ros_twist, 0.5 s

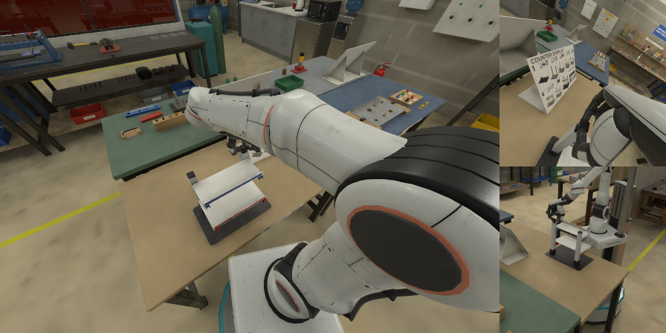R 509 64 276, 11 4 -99, 37 -93 1, 7, tips 25 47 154, 25 88 156, 9 64 90, -14 60 80, -31 60 72. Base. Head -11 49. Camera 17 141 756, 64 -13 -76, -20 -98 0

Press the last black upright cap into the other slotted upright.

twist: {linear: {x: 0.002, y: 0.006, z: -0.014}, angular: {x: 0.00, y: -0.02, z: 0.00}}
gripper: {position: 0.000}
thumb: {thumb_x: 0.000, thumb_y: 0.000, thumb_z: 0.000}
index: {index_x: 0.000, index_y: 0.000, index_z: 0.000}
middle: {middle_x: 0.000, middle_y: 0.000, middle_z: 0.000}
ring: {ring_x: 0.000, ring_y: 0.000, ring_z: 0.000}
little: {little_x: 0.000, little_y: 0.000, little_z: 0.000}
cmd_vel: {linear: {x: 0.000, y: 0.000}, angular: {z: 0.000}}
head: {pan: 0.00, tilt: 0.00}
